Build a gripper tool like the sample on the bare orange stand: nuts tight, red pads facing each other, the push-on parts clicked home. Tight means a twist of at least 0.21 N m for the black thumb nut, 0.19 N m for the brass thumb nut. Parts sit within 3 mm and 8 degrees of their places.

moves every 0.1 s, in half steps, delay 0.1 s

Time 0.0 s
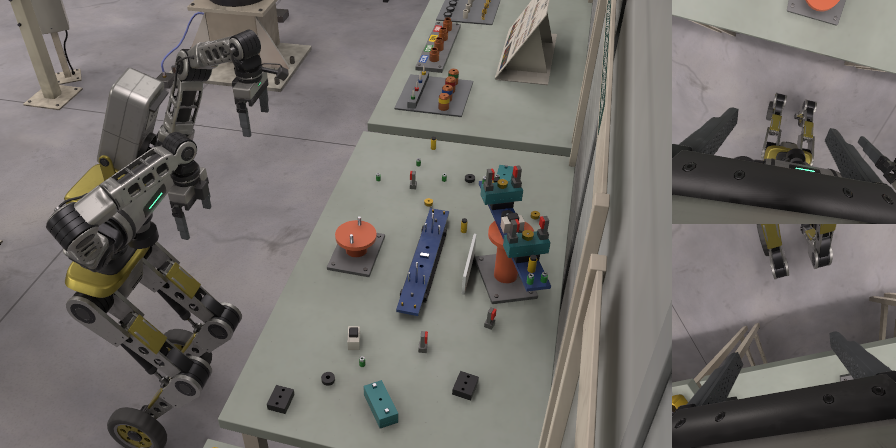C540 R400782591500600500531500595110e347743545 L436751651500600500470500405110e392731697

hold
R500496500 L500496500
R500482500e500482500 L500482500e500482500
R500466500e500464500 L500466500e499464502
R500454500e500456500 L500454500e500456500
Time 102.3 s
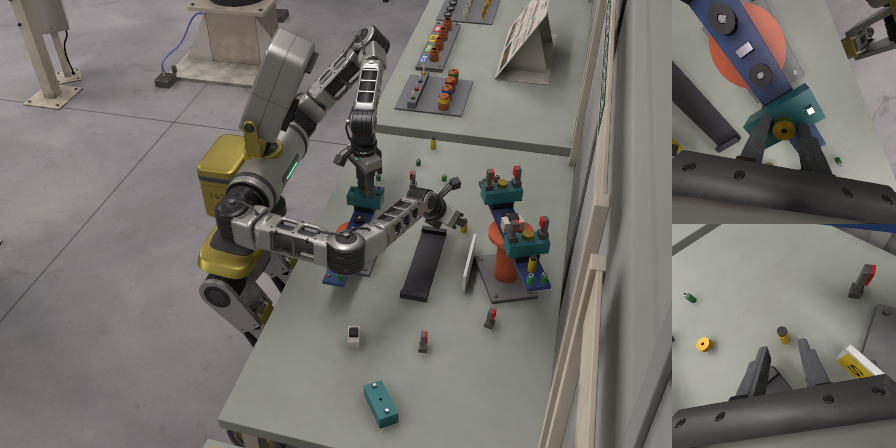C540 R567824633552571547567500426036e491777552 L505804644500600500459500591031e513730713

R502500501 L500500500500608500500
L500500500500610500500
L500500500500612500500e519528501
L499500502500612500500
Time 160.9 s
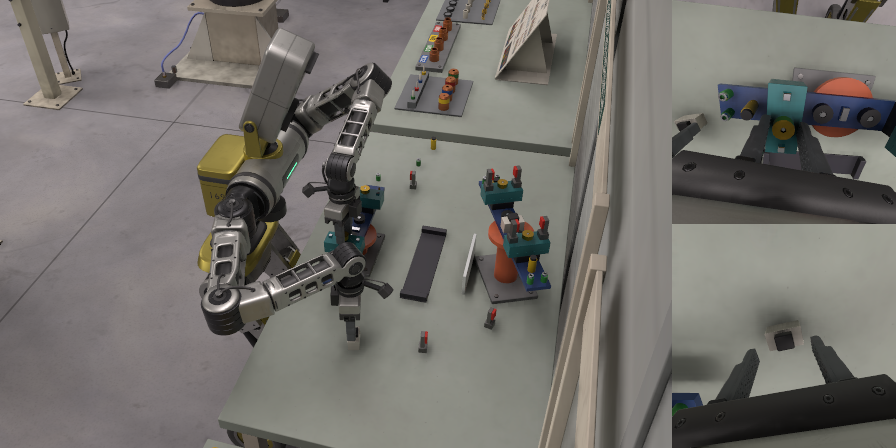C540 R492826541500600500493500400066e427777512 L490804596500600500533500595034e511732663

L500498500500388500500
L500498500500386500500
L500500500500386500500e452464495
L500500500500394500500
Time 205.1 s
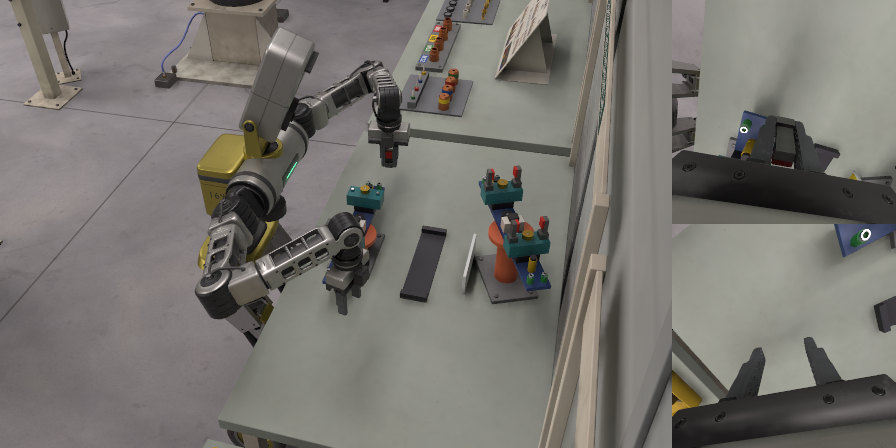C540 R492799534500600500552500585050e426765513 L522804672500600500599500488021e514771742

L450478450500408500500e530466455
L450482450499408502500e525460451
L448486448499408502500
L448490448500410500500
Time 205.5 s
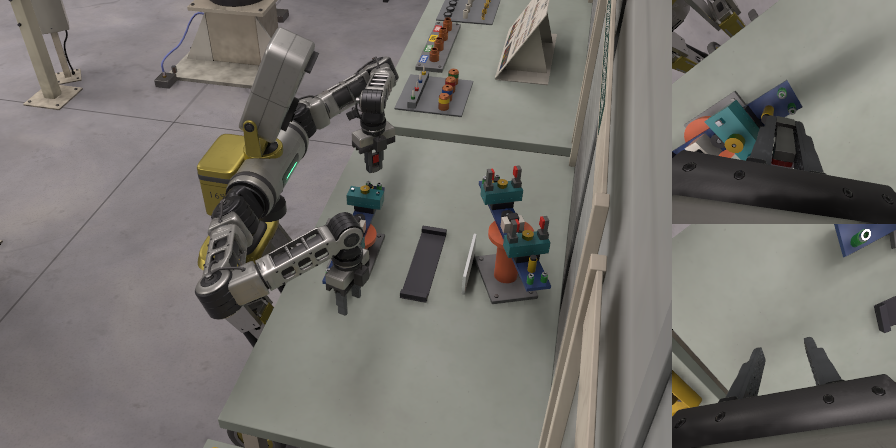C540 R492800534500600500552500585050e426765513 L510799661500600500584500554021e521763731

L448492448500414500500
L447496450499422502500
L457500460499446502500
L469502471500472500500
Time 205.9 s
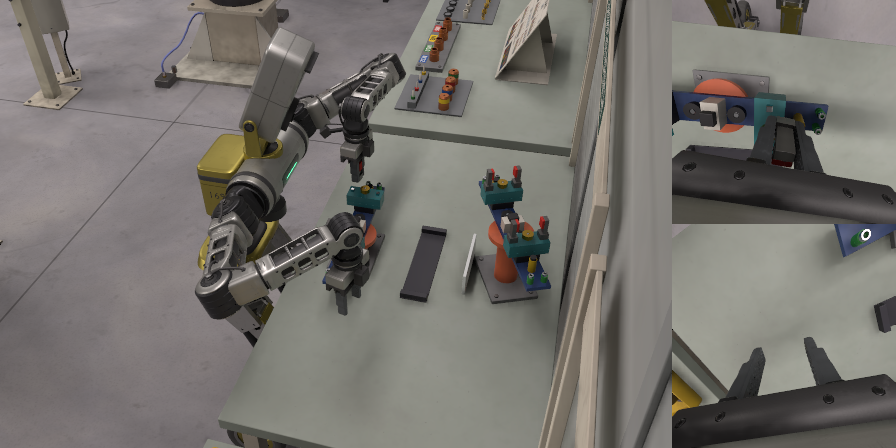C540 R492799534500600500552500585050e426765513 L499798650500600501538500592021e525753718

L484502484500488500500
hold
hold
hold
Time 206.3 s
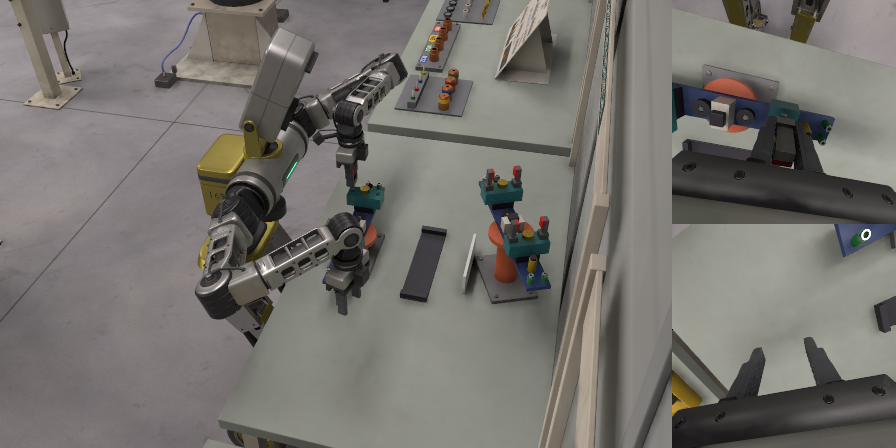C540 R492799534500600500552500585050e426765513 L496798647500600501530499595021e526750712

L501508498498500499500
L503518500
L503522500
L500520500
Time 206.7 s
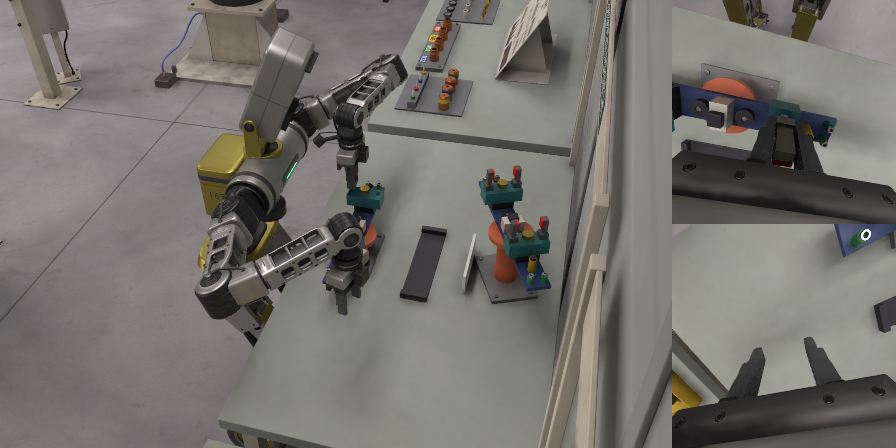C540 R492799534500600500552500585050e426765513 L496801647500600500530500595021e526751712

L500516500
L500510500
hold
R500500500
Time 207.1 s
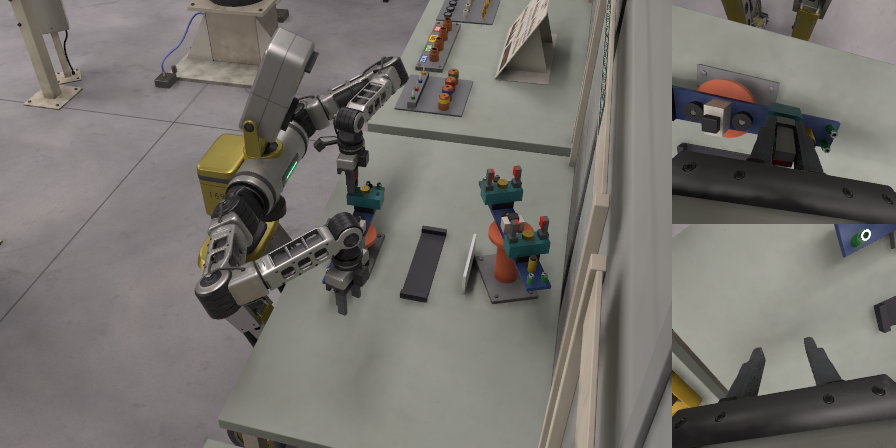C540 R492799534500600500552500585050e426765513 L496804647500600500530500595021e527753712

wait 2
L500510500
L500518500
L502520501
L502524501
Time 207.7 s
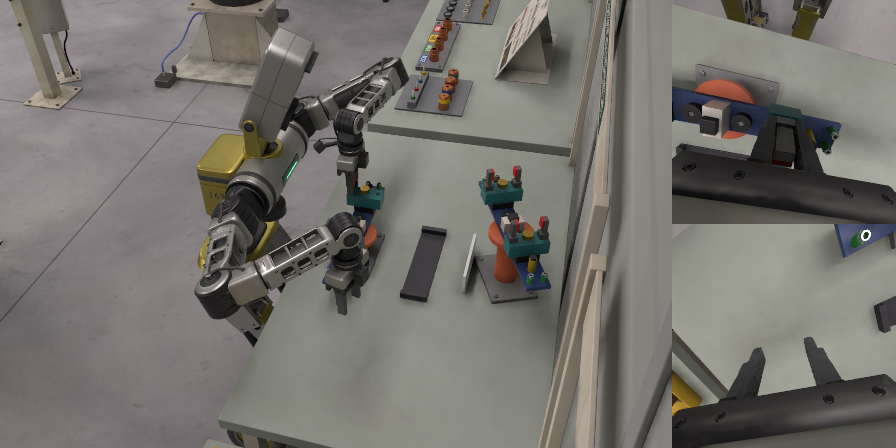C540 R492799534500600500552500585050e426765513 L496805647501600500530500595021e527753712

hold
L502522501
L502512501
L502502501
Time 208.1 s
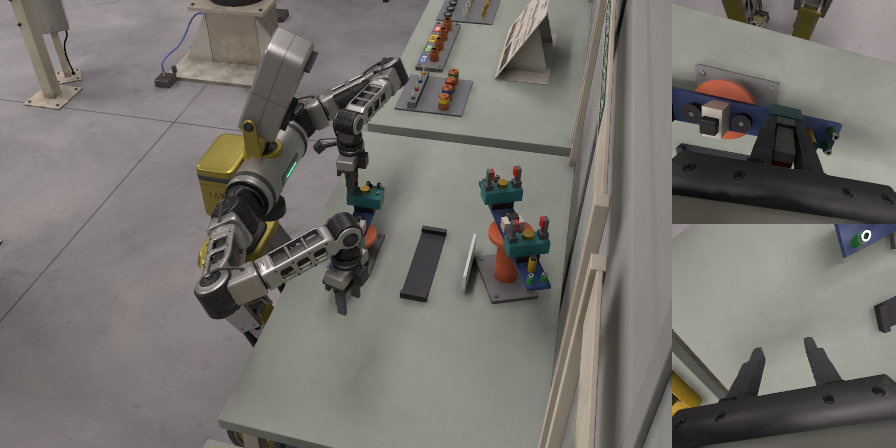C540 R492800534500600500552500585050e426765513 L496805647501600499530500595021e527754712

L502500501
L502500501500500500510
L502498501500500500509
L500496500
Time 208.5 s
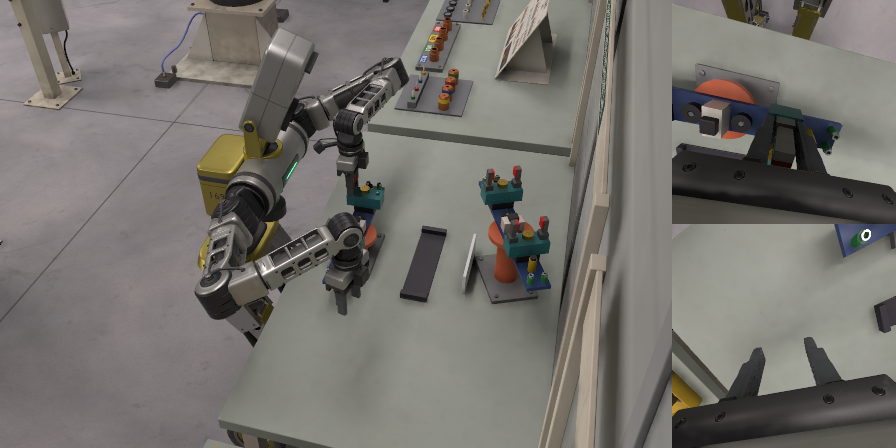C540 R492799534500600500552500585050e426766513 L496805647501600499530500595031e527754712

L500480500
L500462500e489474502
L502434501
L507414507
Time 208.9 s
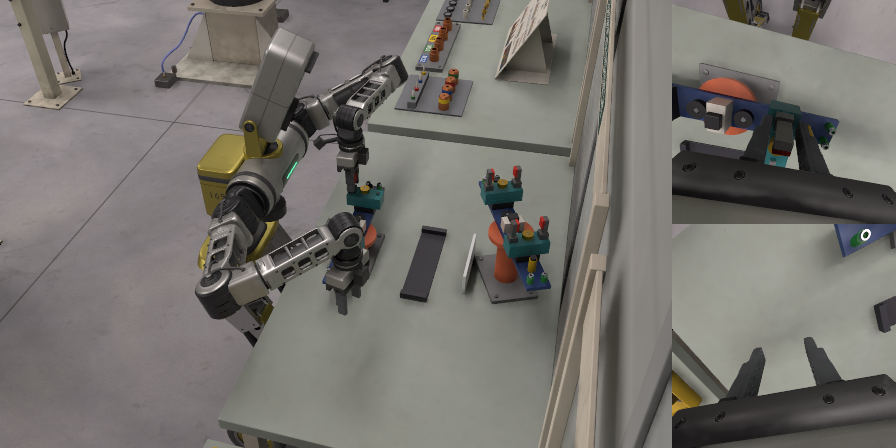C540 R492799534500600500552500585050e426765513 L496801647501600499530500595030e526751713

L531430532
L560462560
L576494579502500501500
L582516585502500501540
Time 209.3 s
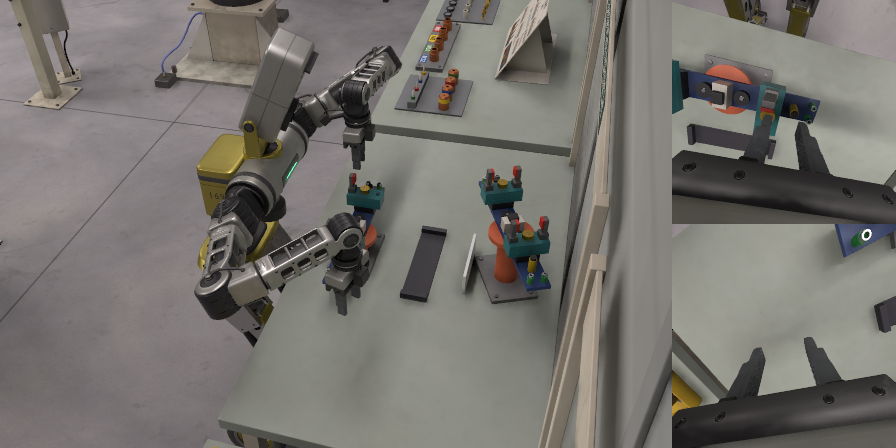C540 R492799534500600500552500585050e426766513 L503786654501600499530501595030e521749722

L584528585501500498540
L585532588501500498540
L585536588503500500540
L583536587
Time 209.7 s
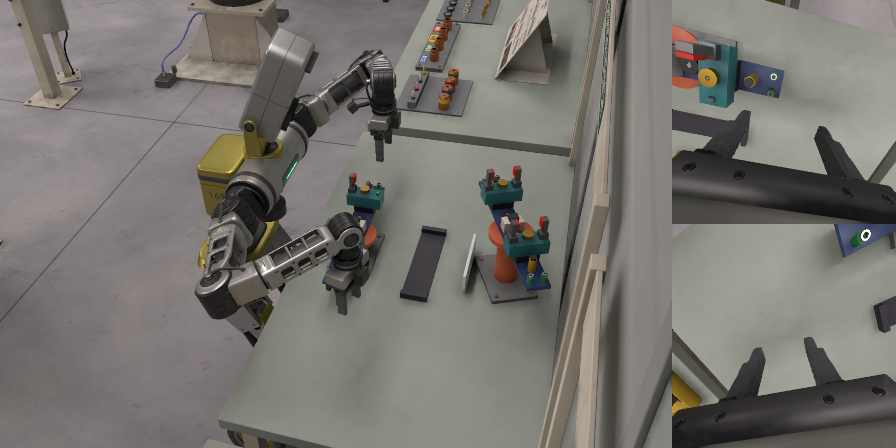C540 R492799534500600500552500585050e426766513 L521791672500600499530501595082e514762740

L583534584
L576530579e468520531
L557522561e476506520
L538512537e487504511
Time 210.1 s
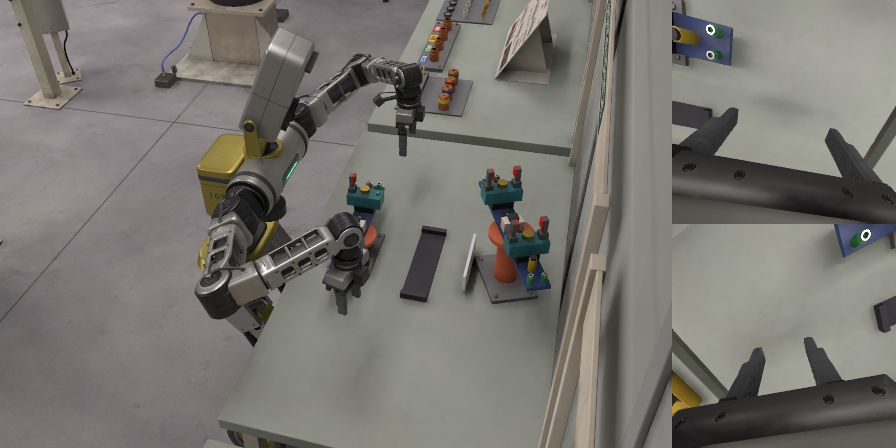C540 R492799534500600500552500585050e426765513 L539798691500600500530500595110e506769749

L518506516
L505504506500500500500
hold
L500500500
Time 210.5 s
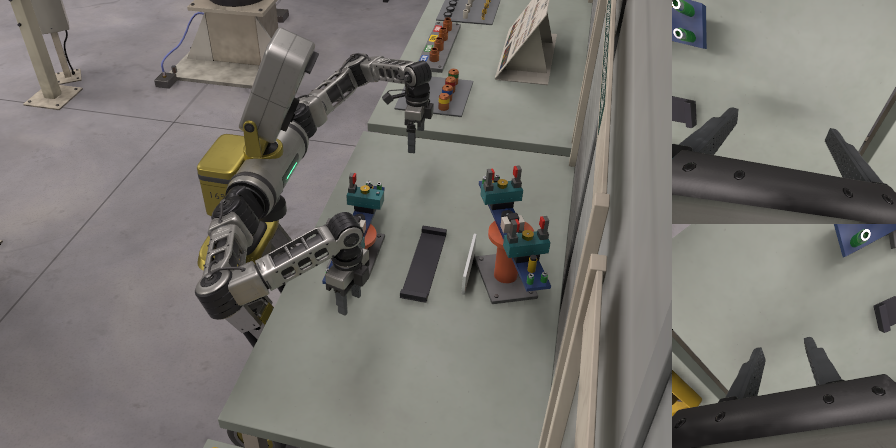C540 R492799534500600500552500585050e426766513 L544800696500600500531500595110e504769751

L502498497501500498460
L514496488501502498460
L530494472500504497460
L556498449494512488461
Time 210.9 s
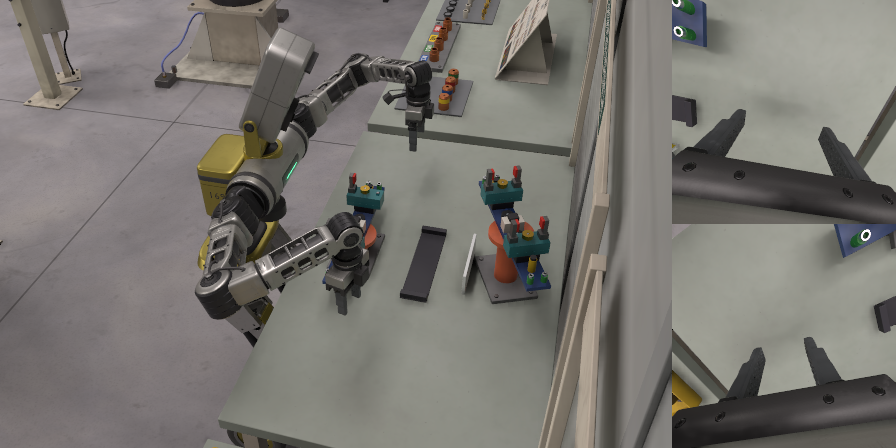C540 R492799534500600500552500585050e426766513 L545799695500600500531500595077e506769750

L581508432489524477500
L589522424487534471500
L591536420483538466500
L590546422477540464500
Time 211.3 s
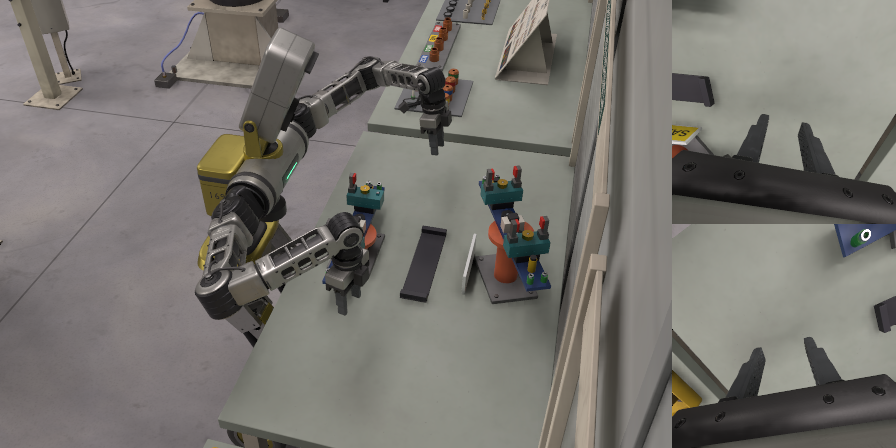C540 R492799534500600500552500585050e426766513 L561801681514599492546500589038e514769742

L587550422474542464500
L584552420472542467500e513530485
L580554419468542470500
L577552417467542471500
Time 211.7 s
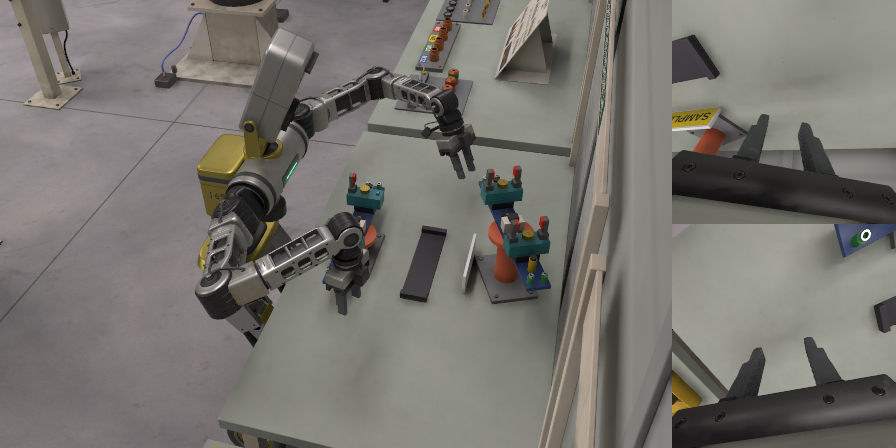C540 R492799534500600500552500585050e426766513 L580812663531589467572501570038e518775737

L575546416464540474500
L573540415466538478500
L568534418468534482500
L550524437478522489500
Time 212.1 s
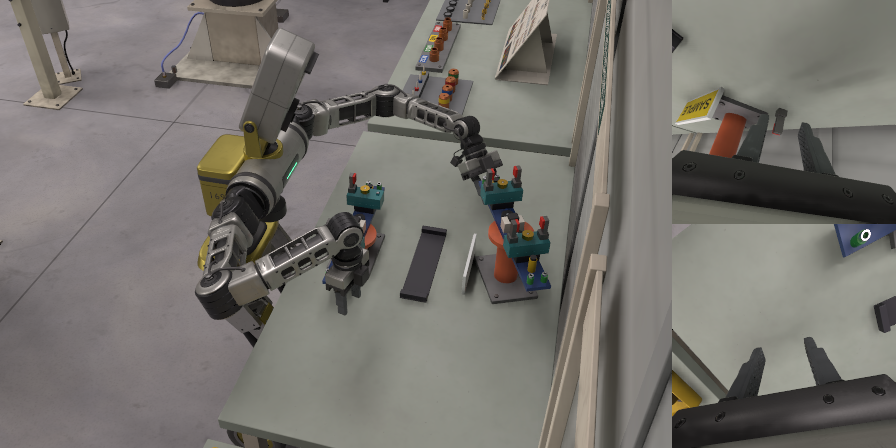C540 R492799534500600500552500585050e426766513 L596822645531571437590501544038e525786726

L531514461489510495500
L514504480
hold
L502500501
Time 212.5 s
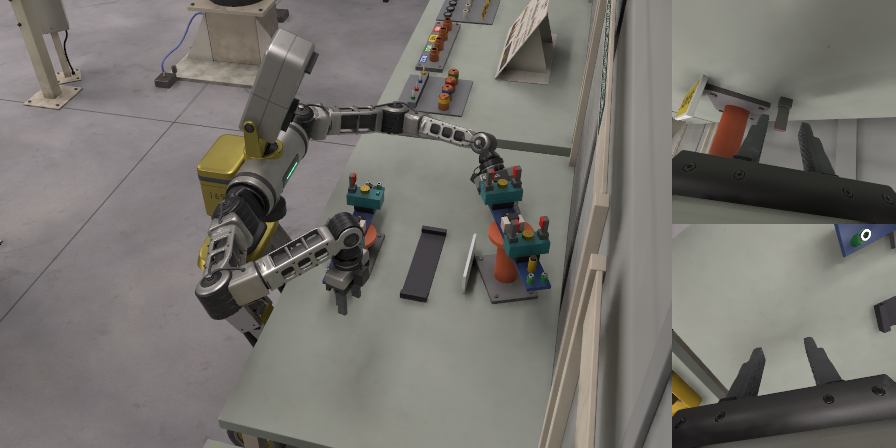C540 R492799534500600500552500585050e426766513 L604825635526563427594501534038e529792714

hold
L502504497
L514518478500508500500
L521536456500516500500
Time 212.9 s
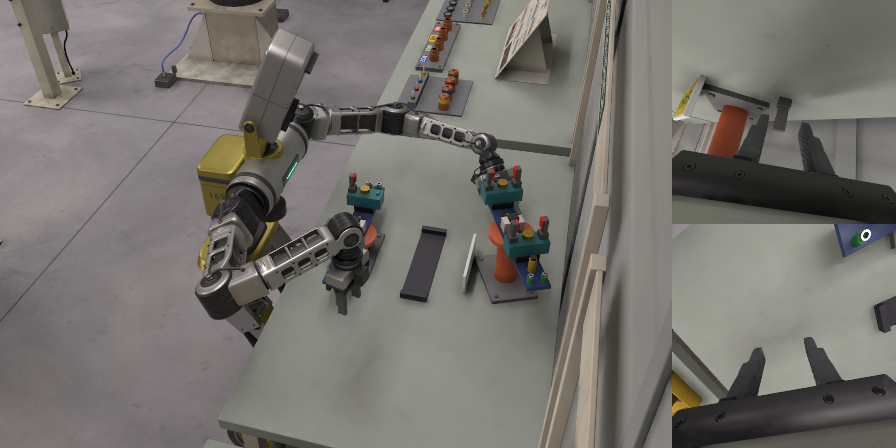C540 R492799534500600500552500585050e426766513 L605826634526563427594500534038e529792714

L521546444498514499500
L515546444
L511532461501502498500
L506518477
